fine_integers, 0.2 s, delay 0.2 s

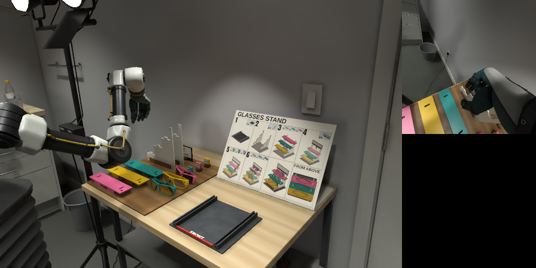R 549 -388 247, -3 19 -98, 100 -4 -3, 30, tips 15 24 124, 21 69 125, 4 69 126, -12 70 122, -28 72 109. Base. Camera -707 -738 582, 95 5 -31, 3 -100 -5
54867,-38780,24659,-21547,-20593,-1707,3005,1520,2416,12407,2095,6916,12543,407,6925,12559,-1242,7023,12174,-2757,7176,10908,0,0,0

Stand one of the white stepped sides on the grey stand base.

56202,-40166,23721,-22648,-19862,-1502,3050,1518,2457,12383,2093,6846,12509,408,6934,12479,-1246,7046,12178,-2749,7161,10907,-12,-16,0
